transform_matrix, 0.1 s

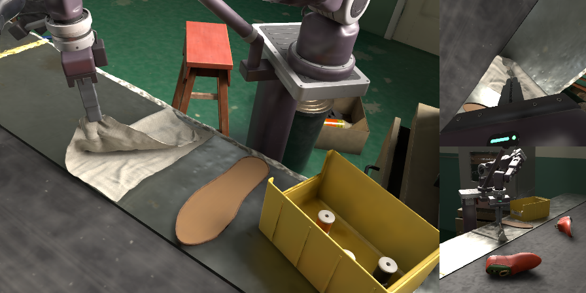R 76 -423 886, 0 14 -99, -100 0 0, 3. Camera 756 -446 1380, -71 29 -64, 29 95 11
matrix: -0.002 -1.000 0.005 0.076 -0.990 0.003 0.140 -0.423 -0.140 -0.004 -0.990 0.886; gripper: 0.003

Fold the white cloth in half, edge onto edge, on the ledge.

matrix: -0.034 -0.999 0.005 0.098 -0.991 0.034 0.132 -0.415 -0.132 0.000 -0.991 0.884; gripper: 0.004
